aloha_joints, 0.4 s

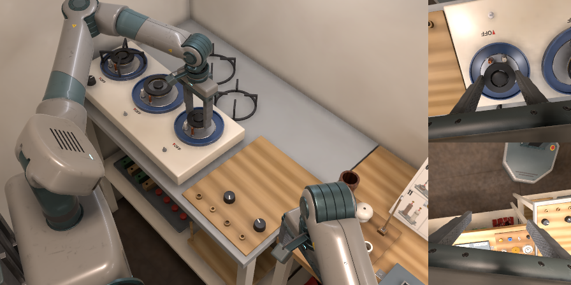R joints 125 54 -92 124 -58 100 -108, 431 -261 274, 0 0 -100, 0 100 0, 128. L joints 119 65 -116 120 -79 85 -112, 493 370 106, -1 0 -100, -28 96 0, 72. Torso joints 647. Base. Camera 108 -522 1135, 28 58 -77, 90 -44 0
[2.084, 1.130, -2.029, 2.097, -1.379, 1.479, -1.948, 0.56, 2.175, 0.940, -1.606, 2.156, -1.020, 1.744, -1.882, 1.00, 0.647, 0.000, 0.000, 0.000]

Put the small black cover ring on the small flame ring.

[2.082, 1.130, -2.029, 2.098, -1.380, 1.478, -1.947, 0.66, 2.175, 0.940, -1.607, 2.156, -1.020, 1.744, -1.882, 1.00, 0.646, 0.000, 0.000, 0.000]
